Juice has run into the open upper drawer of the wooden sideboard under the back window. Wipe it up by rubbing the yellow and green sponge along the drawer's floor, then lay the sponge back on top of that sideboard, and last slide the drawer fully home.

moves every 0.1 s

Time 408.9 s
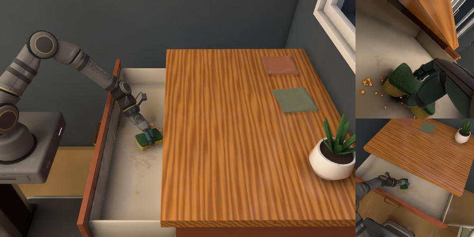C544 R474722451524596486549475416037t512514604i518564606m504564606e391629469

R506501559501494500500
R505501549501495500500
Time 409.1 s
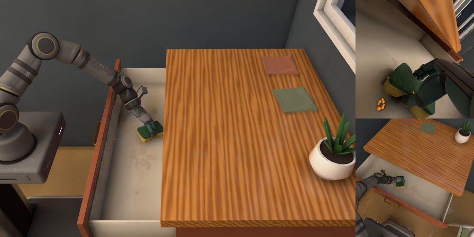C544 R475722461525596487552476418037t512514604i518564606m504564606e391631470

R504501537501496500500
R502501522500497500500
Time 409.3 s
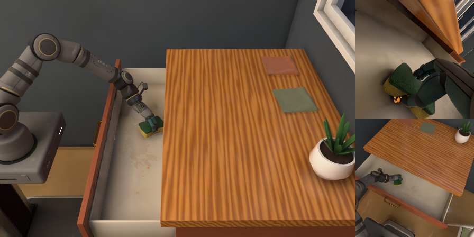C544 R476722467525596488553476419037t512514604i518564606m504564606e391633472

hold
hold
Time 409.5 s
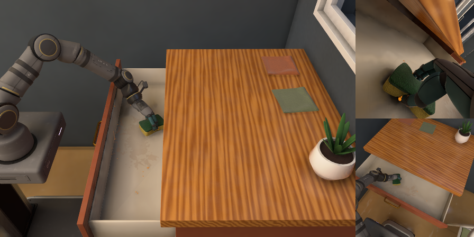C544 R476722468525596488554476419036t512515604i518564606m504564606e391634472

hold
hold
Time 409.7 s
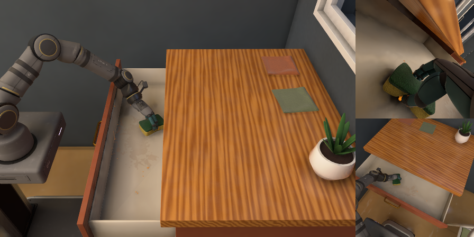C544 R476722469525596488554476420036t512515604i518564606m504564606e391634472

R499501491500501500500
R498501480500503500500
